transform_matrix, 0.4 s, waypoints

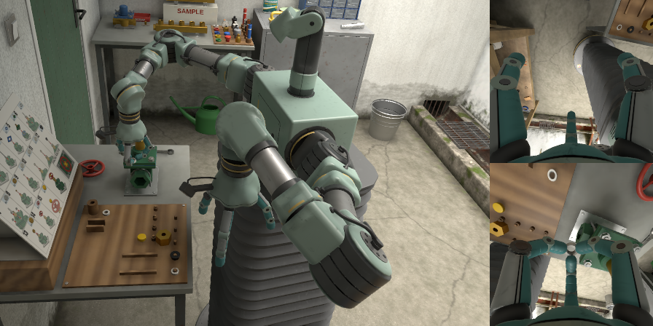R 427 -277 153, 1 0 -100, -34 -94 0, 16, tips 0 -16 132, 14 8 132, -14 8 132. L 278 298 366, 0 0 -100, 50 -87 0, 142, tips 0 82 147, 71 -41 147, -71 -41 147. Base. Camera 487 890 967, -29 -77 -57, -95 29 9
right matrix: 0.942 -0.335 0.005 0.427 -0.335 -0.942 -0.001 -0.277 0.005 -0.001 -1.000 0.153; gripper: 0.016; thumb: 0.000 -0.016 0.132; index: 0.014 0.008 0.132; middle: -0.014 0.008 0.132
left matrix: 0.868 0.496 0.000 0.278 0.496 -0.868 0.000 0.298 0.000 0.000 -1.000 0.366; gripper: 0.142; thumb: 0.000 0.082 0.147; index: 0.071 -0.041 0.147; middle: -0.071 -0.041 0.147
base: 0.000 0.000 0.000

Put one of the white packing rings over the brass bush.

right matrix: 0.934 -0.358 0.002 0.397 -0.358 -0.934 -0.004 -0.373 0.004 0.003 -1.000 0.240; gripper: 0.001; thumb: 0.000 -0.011 0.129; index: 0.006 0.004 0.127; middle: -0.006 0.003 0.127
left matrix: 0.869 0.496 0.000 0.278 0.496 -0.869 0.000 0.298 0.000 0.000 -1.000 0.366
